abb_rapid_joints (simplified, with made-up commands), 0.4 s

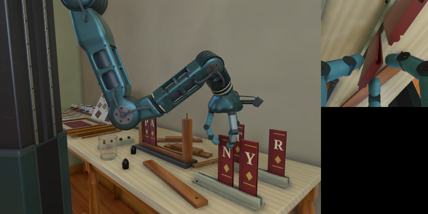R joints 0 13 114 29 -93 145, 477 58 172, 4 4 -100, -70 -71 -5, 36, tips 0 -26 153, 23 13 153, -22 13 152. Torso joints 826. Base. Camera 351 -615 364, -11 99 -13, 99 10 -2
MoveAbsJ [0.2,12.6,114.3,29.2,-93.3,145.2], v10, fine, tool0;
g_MoveTo 36.0;
Set_thumb [0.0,-26.5,152.6];
Set_index [23.0,13.2,152.6];
Set_middle [-22.5,13.0,152.1];
Set_torso [826.3];
Set_base [0.0,0.0,0.0];

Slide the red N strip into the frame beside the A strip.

MoveAbsJ [0.2,10.4,110.9,29.2,-88.1,142.3], v80, fine, tool0;
g_MoveTo 35.8;
Set_thumb [0.0,-25.7,152.4];
Set_index [23.3,12.9,152.5];
Set_middle [-22.0,13.1,152.0];
Set_base [-0.1,0.0,0.0];
